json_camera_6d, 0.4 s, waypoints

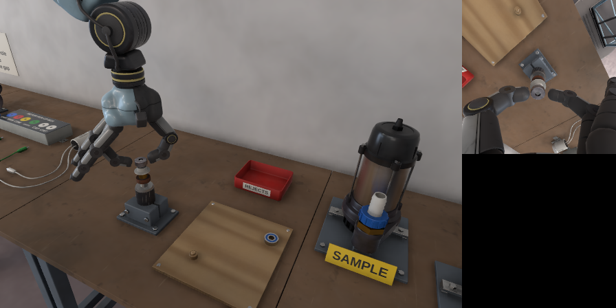R -200 18 678, -3 87 49, -92 16 -34, 32, tips 0 -29 158, 30 125 157, 0 26 160, -30 125 157. Camera 1274, 3 -87 -50
{"arm": {"position": [-0.200, 0.018, 0.678], "rotation": [0.380, 0.463, -0.801, -0.924, 0.165, -0.344], "gripper": 0.032, "thumb": [0.000, -0.029, 0.158], "index": [0.030, 0.125, 0.157], "middle": [0.000, 0.026, 0.160], "ring": [-0.030, 0.125, 0.157]}}

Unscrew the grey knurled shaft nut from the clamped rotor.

{"arm": {"position": [-0.200, 0.019, 0.679], "rotation": [0.374, 0.463, -0.804, -0.927, 0.161, -0.338], "gripper": 0.024, "thumb": [0.000, -0.024, 0.158], "index": [0.030, 0.125, 0.156], "middle": [0.000, 0.021, 0.160], "ring": [-0.030, 0.124, 0.157]}}
